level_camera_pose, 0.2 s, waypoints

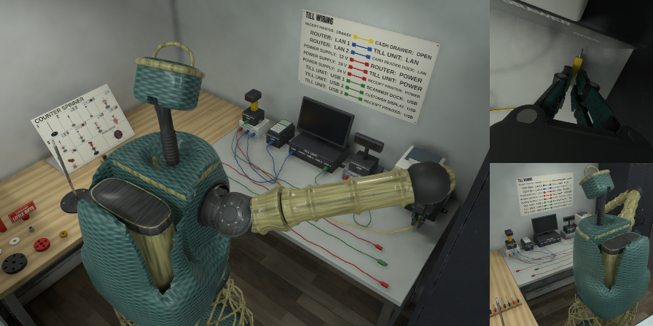R 669 1270 1103, 5 100 4, 77 -1 -63, 11. Base. Camera 1314, -2 65 76, 100 3 0
R667818526505600504577499437011 B500500500

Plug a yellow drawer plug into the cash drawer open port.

R668818528506600505578499437000
